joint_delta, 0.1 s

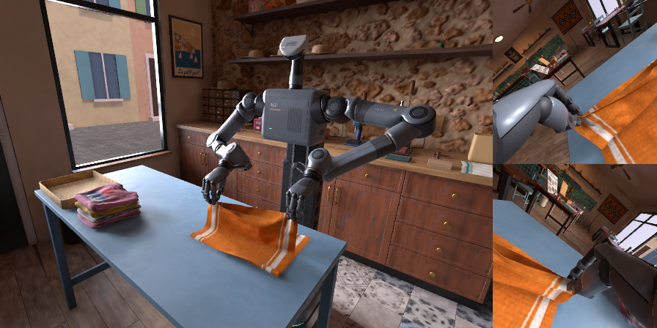R joints 20 41 -58 119 -10 -73 74, 522 -76 125, 24 2 -97, 97 0 24, 0, tips 17 36 124, 24 50 125, 6 52 127, -13 47 121. L joints 20 90 -64 135 -7 -48 100, 474 242 152, 23 -2 -97, -97 1 -23, 0, tips 15 -39 124, 24 -48 124, 6 -49 125, -13 -47 121. Torso joints 728. Base. Camera 1161 581 562, -75 -59 -30, -62 79 2

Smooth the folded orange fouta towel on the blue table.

R469502480498442519527500t505538481i498477489m500486492r499501500 L455489482493397493554500t507464481i498520489m500512494r500500500 B500500500
